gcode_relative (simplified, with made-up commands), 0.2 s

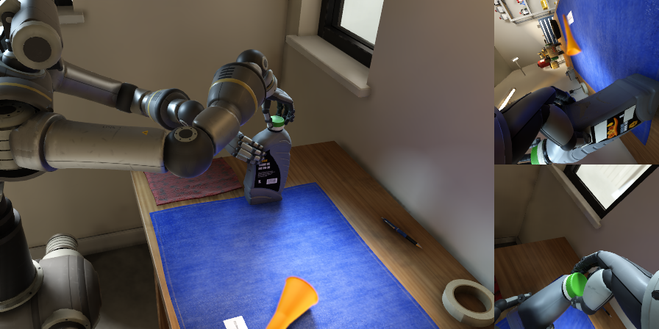R 767 -73 247, 1 -1 -100, 93 36 0, 32, tips 0 21 102, 21 63 105, 7 69 105, -11 64 102, -23 71 92. L 723 -72 153, 90 -7 -42, 8 100 -1, 49, tips 12 -13 104, 17 -75 106, 3 -75 106, -11 -75 102, -23 -74 91. Camera 317 -1032 787, 31 78 -54, 94 -34 5

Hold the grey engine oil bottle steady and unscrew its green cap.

T1 G91 G1 X0.7 Y-2.2 Z0.4 A0.5 B0.0 C3.9 S16.1
T1 M100 (thumb) -1.9 -10.5 9.3
T1 M100 (index) 0.5 8.6 2.9
T1 M100 (middle) -0.4 4.8 1.6
T1 M100 (ring) 0.9 -5.2 -0.8
T2 G91 G1 X0.0 Y0.0 Z0.0 A0.0 B0.0 C0.0 S34.4
T2 M100 (thumb) -2.0 9.1 8.0
T2 M100 (index) 0.9 -7.4 2.8
T2 M100 (middle) 0.0 -4.6 0.5
T2 M100 (ring) 0.8 -1.0 0.2
T2 M100 (little) -0.1 -1.1 -0.3
